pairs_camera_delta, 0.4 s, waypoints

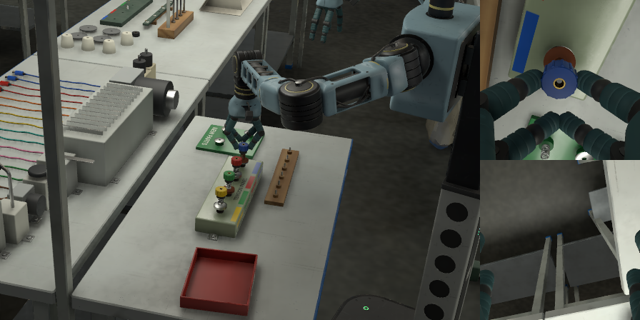R 263 -390 2230, -6 88 47, -48 39 -79, 112, tips 19 -66 131, 19 66 131, -19 66 131, -19 -66 131. L 7 -49 1948, -6 88 47, -99 0 -12, 22, tips 18 18 131, 19 -20 131, -19 -6 127, -19 6 126. Base. Camera 981, 6 -88 -47

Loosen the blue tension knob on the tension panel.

R: position x=+0 y=+0 z=+0 rotation rx=+0.0 ry=+0.0 rz=+0.1 | L: position x=-15 y=+5 z=-12 rotation rx=+3.7 ry=-57.1 rz=-30.8 grip=-15 thumb thumb_x=+0 thumb_y=-14 thumb_z=-5 index index_x=+0 index_y=+21 index_z=-8 middle middle_x=+0 middle_y=+7 middle_z=-3 ring ring_x=+0 ring_y=-7 ring_z=-4 | base forward=+0 left=+0 turn_left=+0.0
